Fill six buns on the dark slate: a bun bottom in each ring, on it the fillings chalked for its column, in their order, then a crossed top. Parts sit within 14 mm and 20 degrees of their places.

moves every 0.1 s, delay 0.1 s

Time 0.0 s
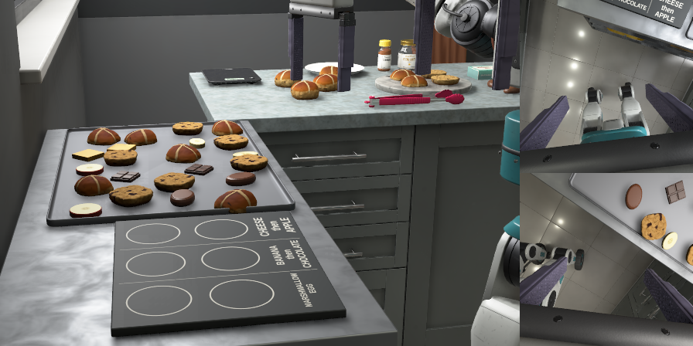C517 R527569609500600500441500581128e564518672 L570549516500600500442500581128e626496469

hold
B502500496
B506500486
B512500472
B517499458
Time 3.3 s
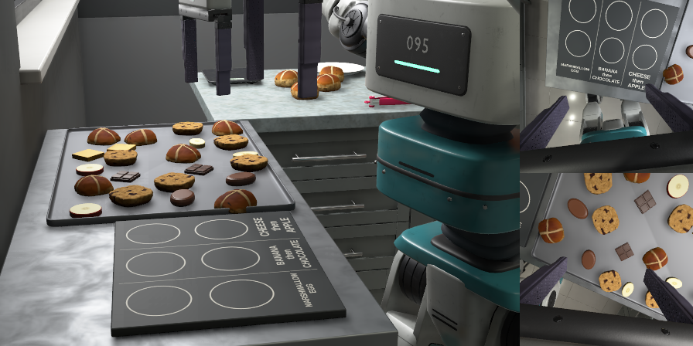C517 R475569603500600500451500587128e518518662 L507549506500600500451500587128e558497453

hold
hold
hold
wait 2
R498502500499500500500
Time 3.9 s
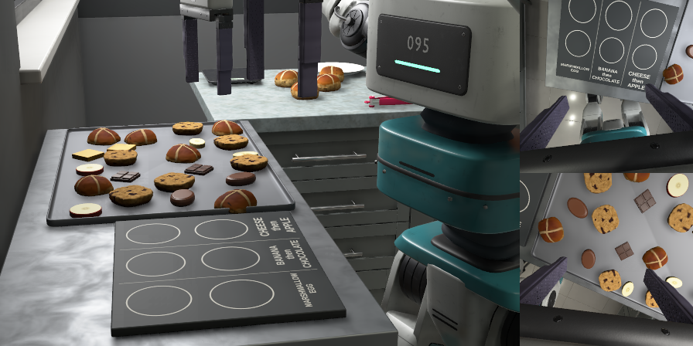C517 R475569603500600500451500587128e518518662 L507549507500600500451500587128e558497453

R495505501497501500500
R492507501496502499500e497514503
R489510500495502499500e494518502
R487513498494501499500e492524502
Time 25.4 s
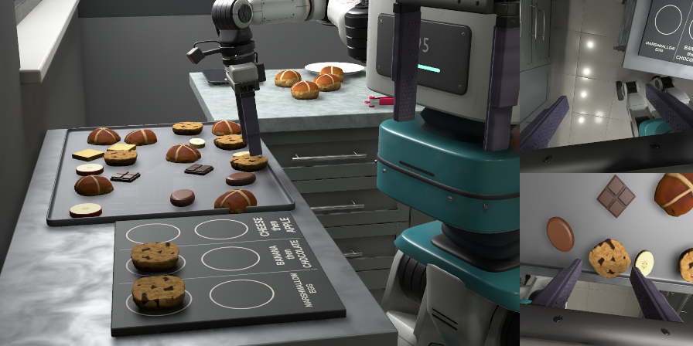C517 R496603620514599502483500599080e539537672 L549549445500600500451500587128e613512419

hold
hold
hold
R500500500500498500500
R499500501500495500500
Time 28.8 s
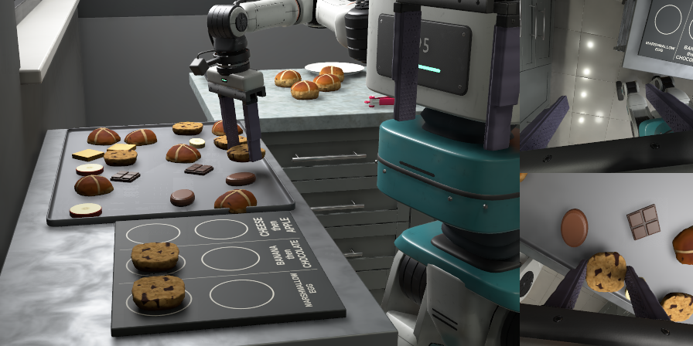C517 R491605616511599508441500580062e529538670 L550549445500600500451500587128e613512419

R494494483
R497499492500502500500
R499500498
R500500501500500500500
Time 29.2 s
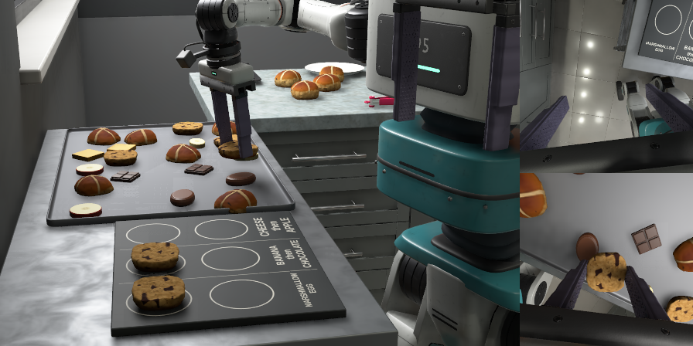C517 R488601608512599507447500585062e519539667 L549549445500600500451500587128e613512419

hold
R500500500
hold
R498500493500501500500
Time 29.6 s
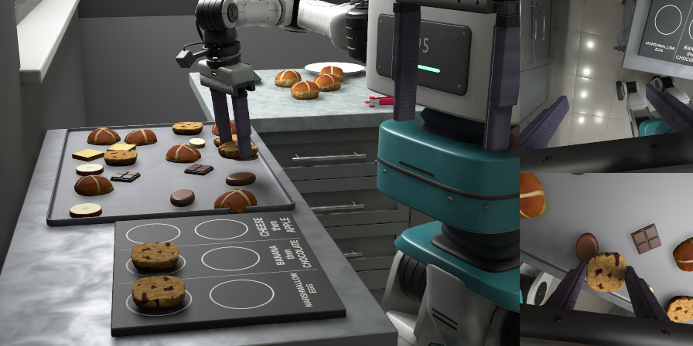C517 R488601608512599507446500584062e519539667 L549549445500600500451500587128e613512419

R493498482500504500500
R487497468500508500500
R482498456500511500500
R480500449500512500500
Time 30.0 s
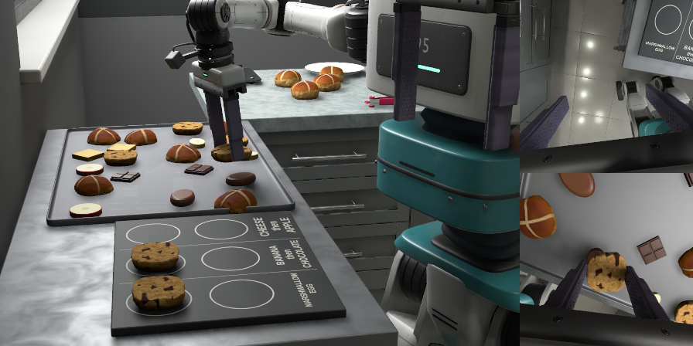C517 R484600598512599507454500589062e511541662 L549549445500600500451500587128e613512419

R480500447500512500500
R480500447500513500500e459505459
R479500446499513501500
R479500446499512501500
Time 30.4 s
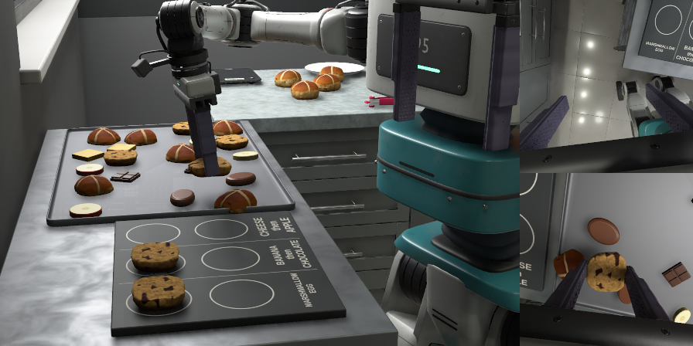C517 R474600572514599504474499596062e486545640 L549549445500600500451500587128e613512419

R480500447499512500500
R479500447499513500500
R479501447499513501500
R479504447500513501500
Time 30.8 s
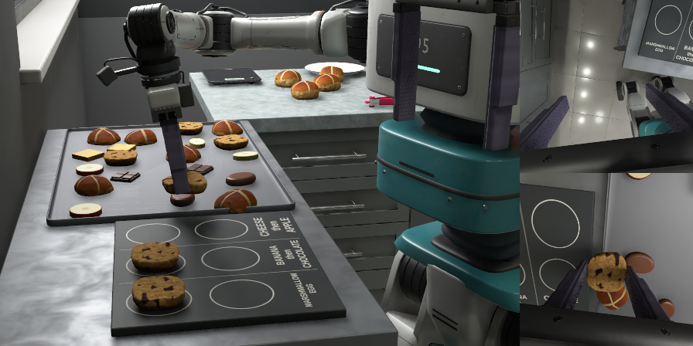C517 R466600552515599502490500599062e478546624 L549549445500600500451500587128e613512419

R479508448500512501500
R483513456499510501500
R488519470499507501500e498504476
R492519484499504501500
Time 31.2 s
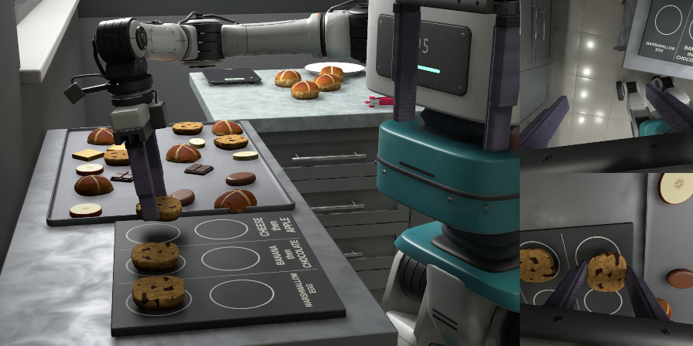C517 R458606530515599500507499600062e472548601 L549549445500600500451500587128e613512419

R496515495
R499509500
hold
R500501500
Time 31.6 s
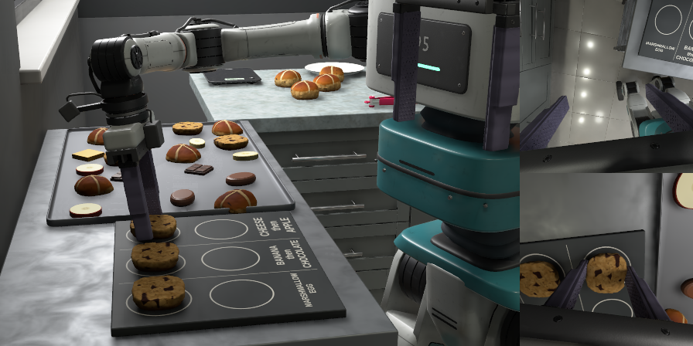C517 R457610529514599499509500600062e472549600 L549549445500600500451500587128e613512418

hold
hold
R500500501500500500523
hold
R500500500
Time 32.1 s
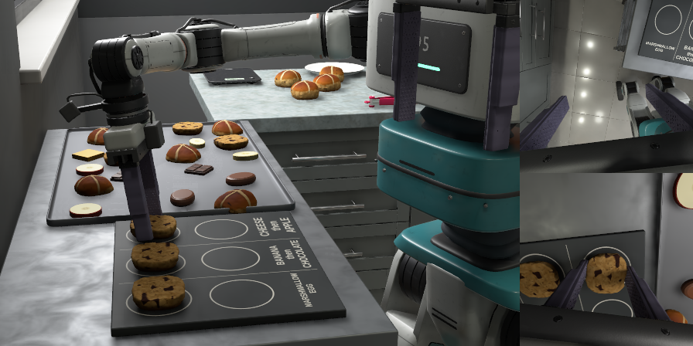C517 R457610529514599499509500600062e472550600 L549549445500600500451500587128e613512418

hold
hold
hold
R500495500
R500488501
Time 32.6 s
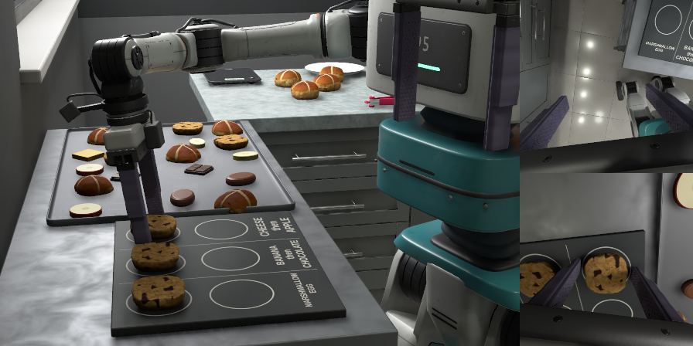C517 R457610529514599499509500600085e472549600 L549549445500600500451500587128e613512418

R502481510500499501500
R505479524500496501500
R507481538500493501500
R508488547500492501500
